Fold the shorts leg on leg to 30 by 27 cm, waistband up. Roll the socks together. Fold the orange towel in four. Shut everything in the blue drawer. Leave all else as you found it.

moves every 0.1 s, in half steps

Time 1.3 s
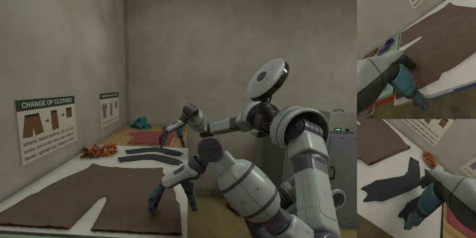C509 R495594565500600500400500493119t521486652i530630654m506630655e565590661 L501605411501600500600499507119t521513652i530370654m506370654e610619377

hold
R500496500 L500496500
R500488500e502476508 L500488500e503482495
R500474500e505454511 L500474500e505466490
R501460502e507440510 L500460500e507450489
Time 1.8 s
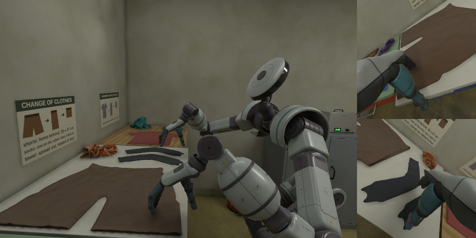C509 R495591565500600501400500493119t521486652i530630654m506630655e565585662 L501602411501600500600499507119t521513652i530370654m506370654e610616376

R502454499e507438508 L502452499e506446492
R500446500e504434507 L500444500501500502500e503440491
R500440500e501434504 L500442500e500442492
R500444500e501440504 L500446500e500446494
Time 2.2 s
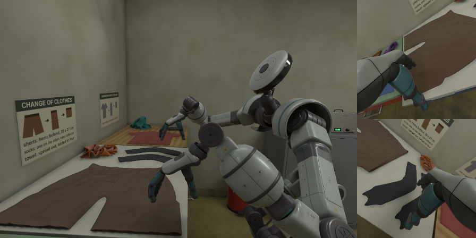C509 R495581565500600500400500493119t521486652i530630654m506630655e566572663 L501591411500600500600500507119t521513652i530370654m506370654e610604374

R500452500501500502500e505446503 L500452500e501450496
R500456500e505450503 L498456501e501450498
R500454500e505448503 L498454501e501450498
R498456501e505448503 L500456500e503450497
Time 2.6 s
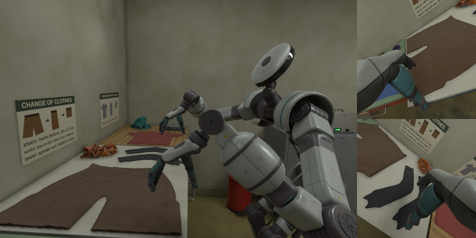C509 R495571565499600501400499493119t521486652i530630654m506630655e566561663 L501581411500600500600500507119t521513652i530370654m506370654e610594374

R500456500e505448503 L502456499e503452497
R500458500e505452503 L500458500e504454499
R500454500e505450503 L500454500e504452499
R500454500e507448502 L500454500e504450499
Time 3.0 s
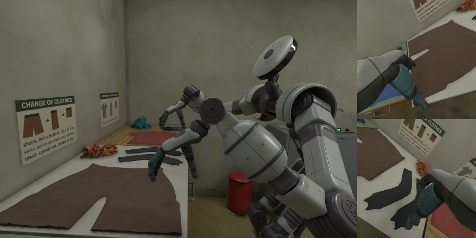C509 R495562565499600501400499493119t521486652i530630654m506630655e567551663 L501572411500600500600500507119t521513652i530370654m506370654e611584373

R500450500e507444502 L500450500e504446499
R500450500e507442502 L500450500e506446498
R500452500e509442502 L500452500e506446498
R500456500e509444503 L500456500e508448500
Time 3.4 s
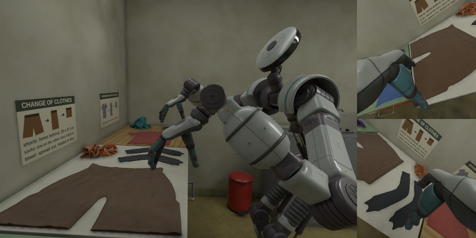C509 R495552565499600501400499493119t521486652i530630654m506630655e568540663 L501562411500600500600500507119t521513652i530370654m506370654e612573373

R500456500e511444503 L500456500e508446500
R500460500e513444502 L500460500e512446498
R500470500e516446504 L500472500e517450501
R502486499e516460504 L500486500e515464502
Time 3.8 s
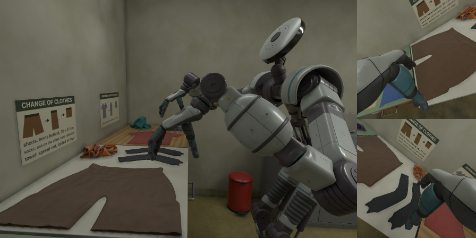C509 R495544565499600501400499493119t521486652i530630654m506630655e571528664 L501555411500600500600500507119t521513652i530370654m506370654e614562373

R500500500499500498500 L500500500499500498500e511482501
hold
hold
hold
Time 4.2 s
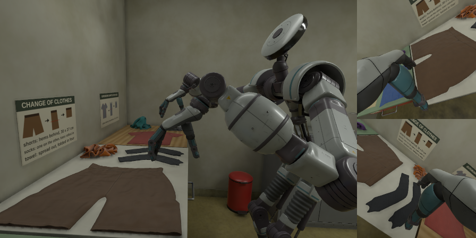C509 R495545565500600501400500493119t521486652i530630654m506630655e572526664 L501555411501600500600499507119t521513652i530370654m506370654e615560373

hold
R502496499
B501501500
B504504499
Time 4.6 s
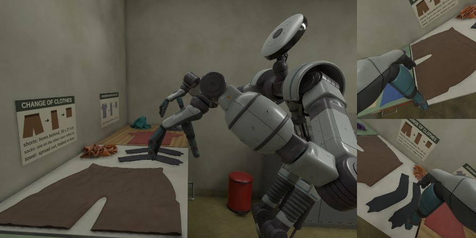C509 R496544565500600501400500493119t521486652i530630654m506630655e572526664 L501555411501600500600499507119t521513652i530370654m506370654e615560373

B508509497
B513514495
B518519494
B523524493
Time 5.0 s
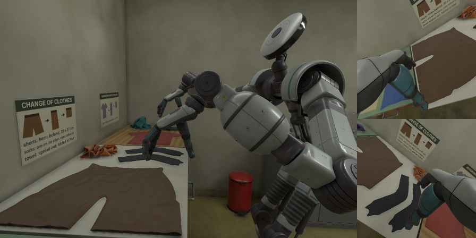C509 R492544562500600500400500494119t521486652i530630654m506630655e569526660 L496554408501600500600499506119t521513652i530370654m506370654e609560368

B527528492
B531532490
B533534489
B536537488
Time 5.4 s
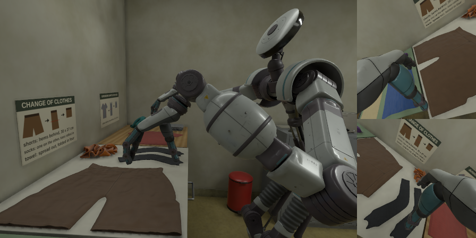C509 R482544553500600500400500497119t521486652i530630654m506630655e562526649 L481554399501600500600499504119t521513652i530370654m506370654e594560357

B537538488
L500500500 B538540488
B538540488
B538540488
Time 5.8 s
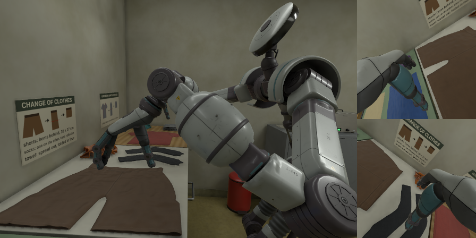C509 R469544542500600501400500500119t521486652i530630654m506630655e552526636 L463555388501600500600499500119t521513652i530370654m506370654e574560342

B537538488
B536536488
B533534489
B530531490
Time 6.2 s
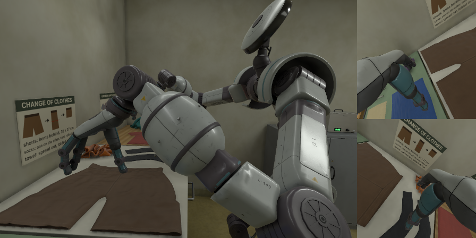C509 R456544532500600501400500504119t521486652i530630654m506630655e542526623 L445555379501600500600499497119t521513652i530370654m506370654e555560329

B526528492
B523524493
B518519494
B513514495
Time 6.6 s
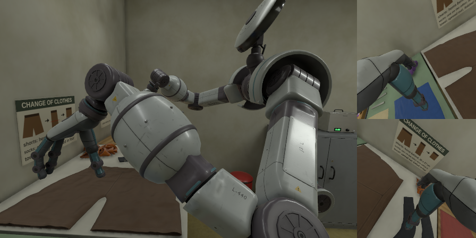C509 R447544526500600501400500506119t521486652i530630654m506630655e536526615 L433555373501600500600499495119t521513652i530370654m506370654e542560321

B508509497
hold
hold
hold
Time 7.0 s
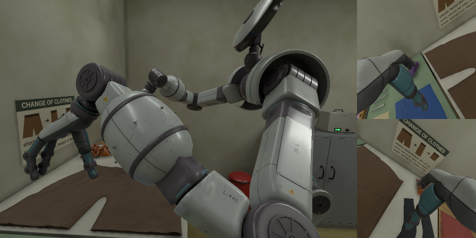C509 R445544525500600501400500506119t521486652i530630654m506630655e534526613 L431555372501600500600499494119t521513652i530370654m506370654e539560319

hold
hold
hold
hold
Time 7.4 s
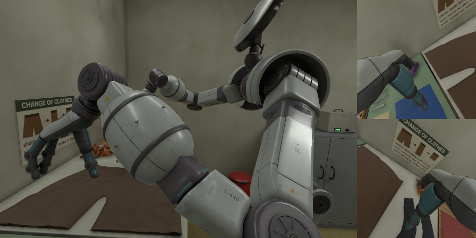C509 R446544525500600501400500506119t521486652i530630654m506630655e534526614 L431555372501600500600499494119t521513652i530370654m506370654e539560319

hold
hold
hold
R499502498498500499500
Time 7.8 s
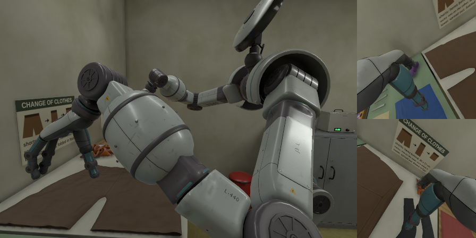C509 R446544525500600501400500506119t521486652i530630654m506630655e534526614 L431555372501600500600499494119t521513652i530370654m506370654e539560319

R500502494496500499500
R501504489491500498500
R502504485487500498500
R503506480480502496500
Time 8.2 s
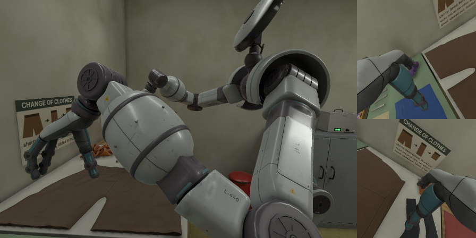C509 R446545523501600495400502506119t521486652i530630654m506630655e535527614 L431555372501600500600499494119t521513652i530370654m506370654e539560319

R503506476477502494500
R505508469473502493500
R506506465468502491500
R507504460461504489500
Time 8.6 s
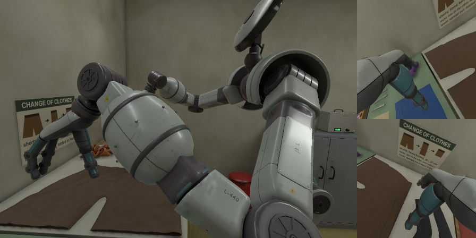C509 R447546517505598480400506507119t521486652i530630654m506630655e537530614 L431555372501600500600499494119t521513652i530370654m506370654e539560319

R508500458459506487500e516516504
R512498455456508484500e516516504
R513494452453510481500e516518504
R516492449449512476500e517524501
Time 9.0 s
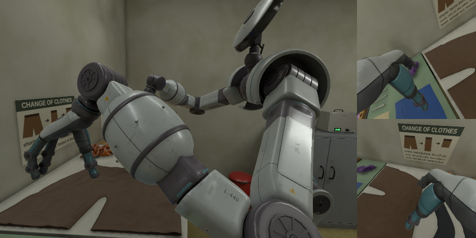C509 R450545506514585449402521508119t521486652i530630654m506630655e539534614 L431555372501600500600499494119t521513652i530370654m506370654e539560319

R518486447445514470500e516524499
R518480447444516467500e516526497
R518478449442516461500e513528496
R517472451441518457500e513528496
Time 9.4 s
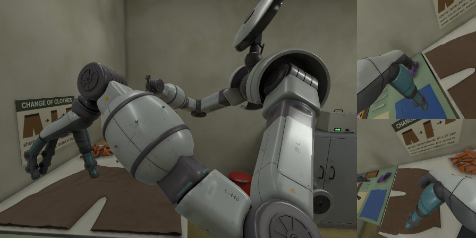C509 R454540494523555420411545505119t521486652i530630654m506630655e542539613 L431555372501600500600499494119t521513652i530370654m506370654e539560319

R513468454440518451500e513528496
R509462460438520447500e513528494
R504458470439520441500e515530494
R498456478437520437500e515530494
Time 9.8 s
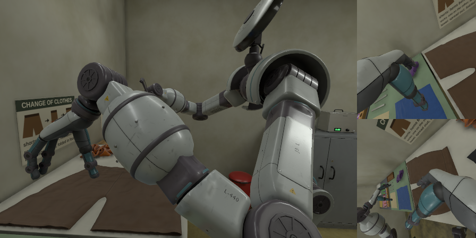C509 R456531484522508403433574491119t521486652i530630654m506630655e544544612 L431555372501600500600499494119t521513652i530370654m506370654e539560319

R490452486436520433500e517530493
R479456498435520428500e519532492
R470458511433520424500e521534492
R463466522434518419500e521536492
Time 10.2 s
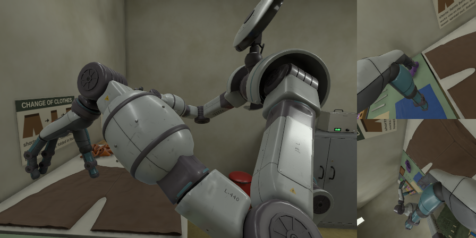C509 R451520484499459409471587461119t521486652i530630654m506630654e548550611 L431555372501600500600499494119t521513652i530370654m506370654e539560319

R453474531433516416500e520536490
R445484539433516414500e522534489
R441500549432514412500e524534491
R437514556431512410500e526536490
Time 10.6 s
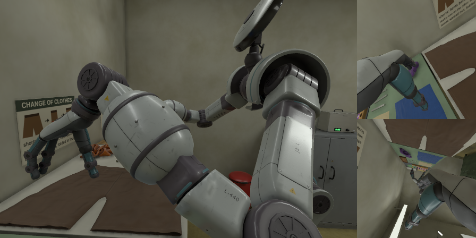C509 R439515492456436437512565425119t521486652i530630654m506630654e552557609 L431555372501600500600499494119t521513652i530370654m506370654e539560319

R435528563428510407500e526536490
R436542565426510407500e528534488
R438560564426508405500e528534488
R441574559424508406500e525534484
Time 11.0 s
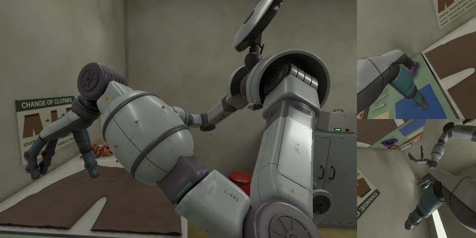C509 R426521505419451467530513406119t521486652i530630654m506630654e557563607 L431555372501600500600499494119t521513652i530370654m506370654e539560319

R443588553421508404500e520534482
R444596542420510401500e510534478
R445600525422510400500
R451598504428512407500
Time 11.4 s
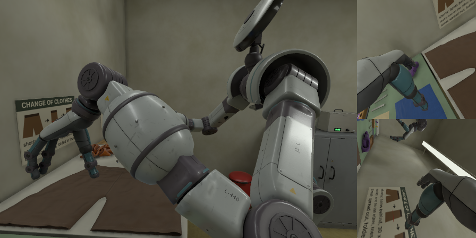C509 R413541516401504486510446416119t521486652i530630654m506630654e559568604 L431555372501600500600499494119t521513652i530370654m506370654e539560319

R460584485440514418500
R467572474454516428500
R474556470465516437500
R481548470473516443500e455502476
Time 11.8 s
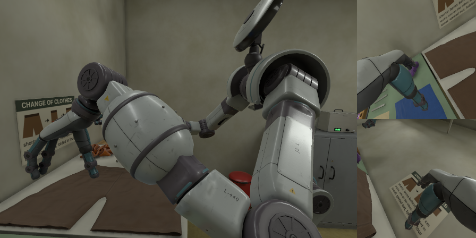C509 R406560513416551484465424445119t521486652i530630654m506630654e552572597 L431555372501600500600499494119t521513652i530370654m506370654e539560319

R485540471480516447500
R489532476486516452500
R495528476489518455500e455494476
R501524481492518459500e456490480
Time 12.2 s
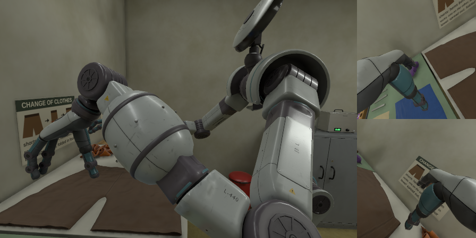C509 R404570507439578483431438463119t521486652i530630654m506630654e543572593 L431555372501600500600499494119t521513652i530370654m506370654e539560319

R505518482494518460500e458488479
R508516485495518464500e458490479
R509510489499518467500e461488480
R512512490499518469500e463490482
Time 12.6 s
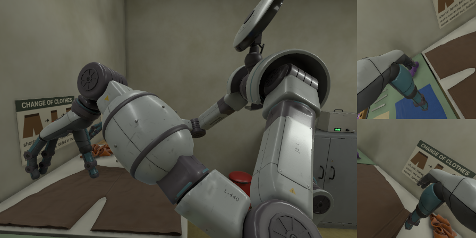C509 R406575505459590487413457475119t521486652i530630654m506630654e535570589 L431555372501600500600499494119t521513652i530370654m506370654e539560319

R512502492500518471500e463486480
R515504495502516472500e463486482
R515500495503516474500e466486483
R516500497503516476500
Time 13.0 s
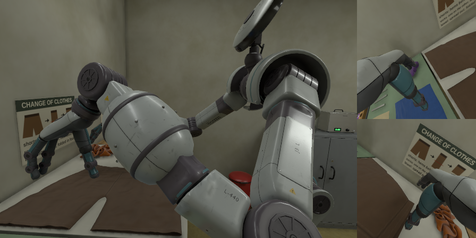C509 R410576504476597491404475486119t521486652i530630654m506630654e529567585 L431555372501600500600499494119t521513652i530370654m506370654e539560319

R516494499504516480500
R516494499505514482500
R516494499506512484500
R515494500506510484500
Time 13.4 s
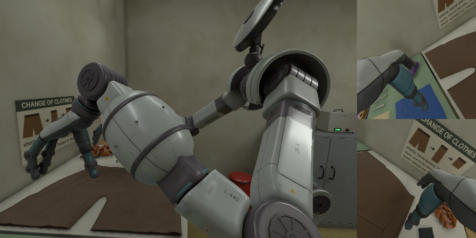C509 R413575504488599495401488496119t521486652i530630654m506630654e524565582 L431555372501600500600499494119t521513652i530370654m506370654e539560319

R515494502504510486500e479484494
R513494500503510489500
R511494501503510491500
R511494501504506493500
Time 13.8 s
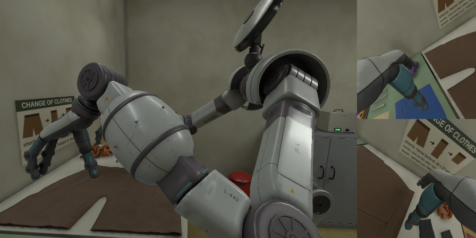C509 R416574504496600498400496503119t521486652i530630654m506630654e520563581 L431555372501600500600499494119t521513652i530370654m506370654e539560319

R509496502504506493500
R506498500
R502496499501502496500
R502498501
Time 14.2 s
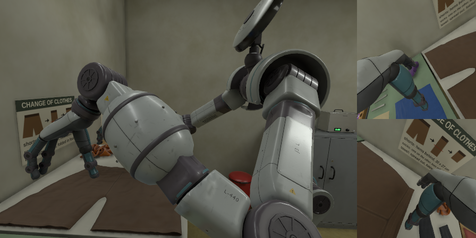C509 R418573504500600500400500506119t521486652i530630654m506630654e519562579 L431555372501600500600499494119t521513652i530370654m506370654e539560319

hold
hold
hold
R491502498t500502501i500498501m500497500 L486506508t500498501i500502501m500503500
R483506499t500506501i500494501m500494500 L470512517t500494501i500506501m500506500
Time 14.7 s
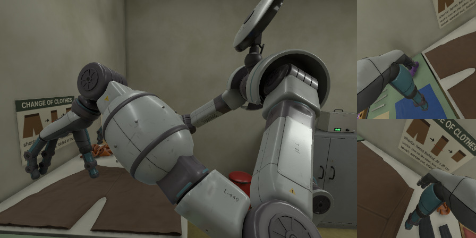C509 R418573504500600500400500506119t521487652i530629654m506630654e518562579 L431555372501600500600499494119t521513652i530371654m506370654e539560320

R477510501t500509501i500491501m500491500 L459516525t500491501i500509501m500509500
R475512501t500510501i500490500m500489500 L456518526t500490501i500510500m500510500
R475510499501502502500t500510500i500490500m500489500 L454520528t500490500i500510500m500511500
R475510499t500511500i500490500m500489500 L452522529t500489500i500510500m500511500
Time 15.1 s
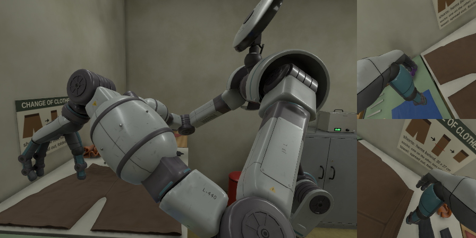C509 R414575505501600500400501506101t522497653i530618655m506619654e516562577 L423558377502600500600498494101t522503653i530382655m506381654e532562326

R474512497t500511500i500490500m500489500 L448522530t500489500i500510500m500511500
R473514500t500511500i500489500m500489500 L445526531t500489500i500511500m500511500
R473518500t500511500i500489500m500489500 L442528530t500489500i500511500m500511500
R473518500t500510500i500489500m500489500 L440532530t500490500i500511500m500511500
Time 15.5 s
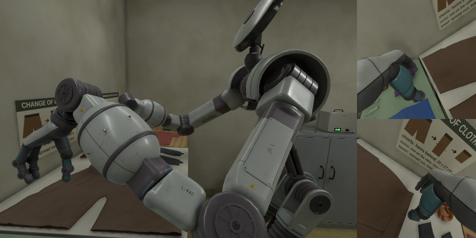C509 R408578504500600500400500507071t522512653i530603655m506604654e515562575 L411564383502600500600498494071t522488653i530397655m506396654e524563333

R472518498t500510500i500489500m500489500 L440532530t500490500i500511500m500511500
R473518500t500509500i500489500m500489500e491496492 L438534529t500491500i500511500m500511500
R473520502t500509500i500495500m500495500 L437536527501500504500t500491500i500505500m500505500
R475520501t500502500i500495500m500495500 L437538527t500498500i500504500m500505500
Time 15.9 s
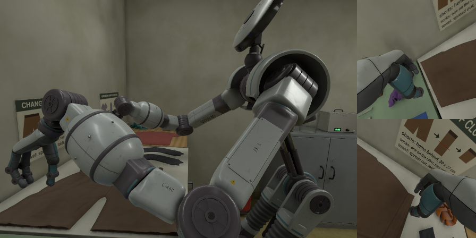C509 R403581504500600500400500507049t522522653i530591655m506592655e513562572 L400570389502600500600498494049t522478653i530409655m506408655e516565342

R477522501t500506499i500494499m500497499 L437538525t500497500i500502500
R477522499t500499500i500498500m500499500 L437538521i500503500m500501500
R479524500t500503500m500499500 L437540521t501487498i500510498m500504499
R479526500t500509499i500495499m500497500 L439540518t500498500i500501500m500501500
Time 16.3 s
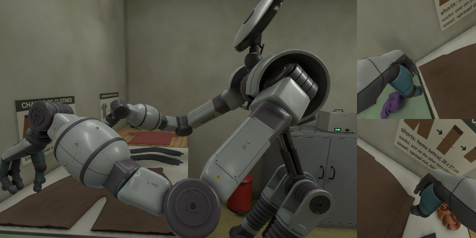C509 R397586504500600500400500506042t522526653i530587655m506589654e512563570 L386578394501600500600499494039t522472653i530414654m506411654e509565351

R482526501t500501500i500501500m500499500 L441542518499500502500i500498500
R483526499t500499500 L442542515
R485526498 L446544514m500499500
R485528500 L448540514
